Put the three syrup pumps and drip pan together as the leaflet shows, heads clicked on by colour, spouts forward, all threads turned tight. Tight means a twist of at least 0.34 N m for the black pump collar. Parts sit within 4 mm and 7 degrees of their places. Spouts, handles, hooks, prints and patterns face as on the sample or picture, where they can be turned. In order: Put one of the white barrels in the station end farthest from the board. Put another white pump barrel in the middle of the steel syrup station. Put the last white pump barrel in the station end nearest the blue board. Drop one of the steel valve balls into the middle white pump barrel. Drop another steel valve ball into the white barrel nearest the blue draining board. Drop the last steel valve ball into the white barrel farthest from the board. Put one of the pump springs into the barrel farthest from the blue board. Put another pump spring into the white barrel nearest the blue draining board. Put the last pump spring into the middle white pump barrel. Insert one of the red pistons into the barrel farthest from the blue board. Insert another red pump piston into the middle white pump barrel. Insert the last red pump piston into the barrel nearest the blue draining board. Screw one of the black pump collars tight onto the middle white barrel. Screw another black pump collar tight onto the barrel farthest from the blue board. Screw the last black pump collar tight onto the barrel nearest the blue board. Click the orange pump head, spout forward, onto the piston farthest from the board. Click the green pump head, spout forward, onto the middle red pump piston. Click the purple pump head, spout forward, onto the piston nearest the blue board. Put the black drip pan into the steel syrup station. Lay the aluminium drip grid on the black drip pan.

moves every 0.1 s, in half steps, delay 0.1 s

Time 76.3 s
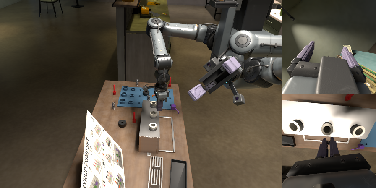C532 R531699525500600500479500598012e524599588 L542563368448478417441580516094e649554406

R469506406
R474508421
R479510438
R485512463
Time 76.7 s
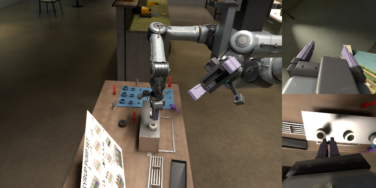C532 R525700507500600500479500598012e525600574 L542563368448478417441580516094e649554406

R493512481
hold
R498502499
hold
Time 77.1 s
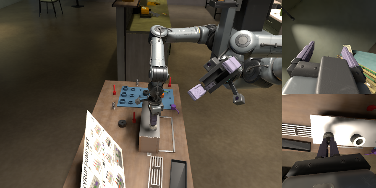C532 R524702502500600500479500598012e527602569 L542563368448478417441580516094e649554406

hold
hold
R500504500
R498508499
R499510497
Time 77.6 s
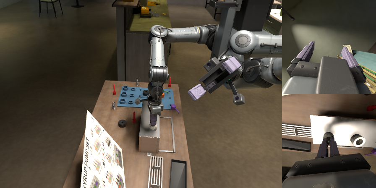C532 R523702502500600500479500598012e526603568 L542563368448478417441580516094e649554406

R499508497
R500506500
hold
hold
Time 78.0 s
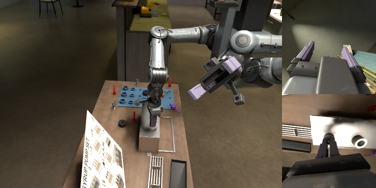C532 R523704501500600500479500598012e527604568 L542563368448478417441580516094e649554406

hold
R500500500500500500511
hold
hold
hold
